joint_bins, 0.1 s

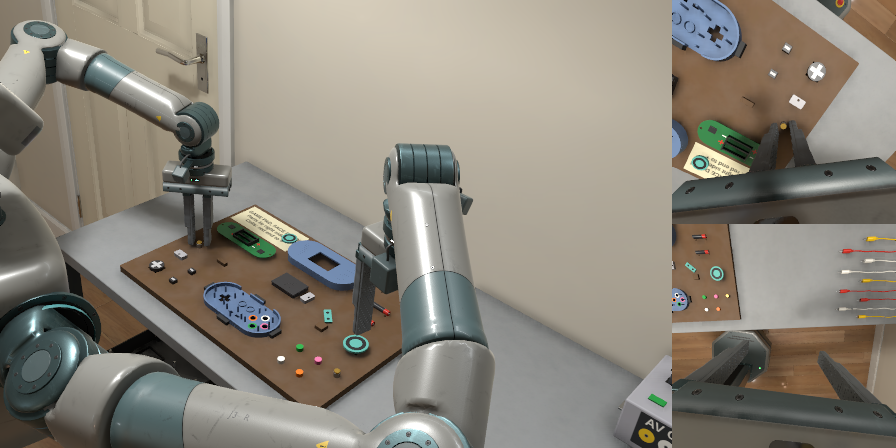R joints 123 65 -91 119 -63 108 -123, 443 -366 278, 0 0 -100, 0 -100 0, 128. L joints 110 57 -119 119 -86 75 -71, 516 322 34, 0 0 -100, -77 64 0, 21. Torso joints 593. Base. Camera -91 -901 945, 52 66 -54, 81 -58 6

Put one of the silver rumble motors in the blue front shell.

128 128 128 128 128 128 128 255 128 128 128 128 128 128 128 36 128 128 128 128
